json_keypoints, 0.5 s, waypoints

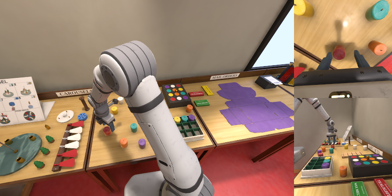R 441 309 80, -1 -1 -100, -69 -72 1, 64. Base. Camera 5 139 705, 71 -10 -69, -14 -99 0
{"arm": {"points": [442.0, 310.6, 199.8, 470.1, 339.8, 79.3, 411.8, 279.1, 80.3]}, "base": [0.0, 0.0, 0.000]}

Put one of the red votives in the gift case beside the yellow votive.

{"arm": {"points": [442.1, 324.0, 198.6, 470.2, 353.9, 78.2, 411.9, 293.3, 78.9]}, "base": [0.0, 0.0, -0.001]}
